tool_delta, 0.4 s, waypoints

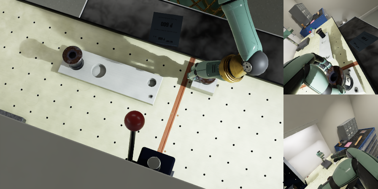R -70 742 711, 17 36 -92, -98 9 -15, 81, tips 13 -10 103, 18 89 104, 3 90 105. L 134 1100 374, 7 99 12, 100 -7 -2, 43, tips 15 -8 104, 18 -65 105, 4 -64 105. Camera 1182, -3 96 28, 100 3 0

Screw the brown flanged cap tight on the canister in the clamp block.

R500500502500500500500 L503500500504493501490t500498500i500501500m500501500
